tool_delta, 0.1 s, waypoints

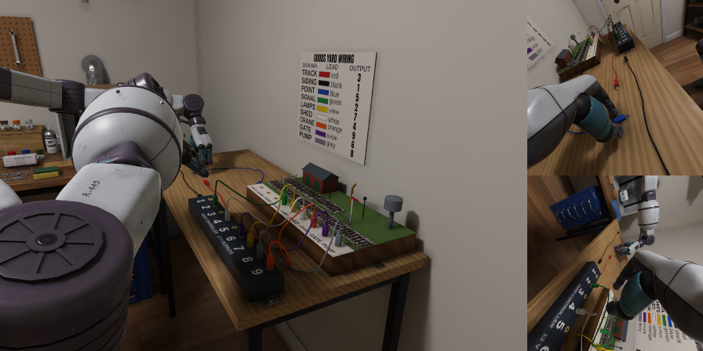R -157 265 809, 60 74 29, -44 0 90, 17, tips 21 31 154, 23 84 155, 9 54 93. L -244 425 1292, -7 100 -5, -60 0 80, 10, tips 21 -37 153, 23 -79 155, 9 -55 92. Base. Camera 445, 0 33 94, 100 -1 0

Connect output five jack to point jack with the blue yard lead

R500501501500500500501t500500500i500500500m500500500 L500500504500501500498t500496500i500501500m500500500 B500500500
